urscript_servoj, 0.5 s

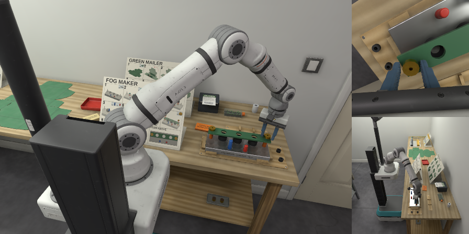R joints 55 49 82 0 49 145, 419 -519 101, 0 0 -100, 36 93 0, 36. Torso joints 588. Base. Camera -433 -248 734, 81 15 -57, 20 -98 3
servoj([0.9660, 0.8633, 1.4259, 0.0015, 0.8549, 2.5393])
rq_move(172)
set_torso([0.588])
set_base([0.000, 0.000, 0.0000])

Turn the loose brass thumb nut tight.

servoj([0.9645, 0.8645, 1.4250, -0.0031, 0.8533, 1.4051])
set_base([0.000, 0.000, 0.0001])
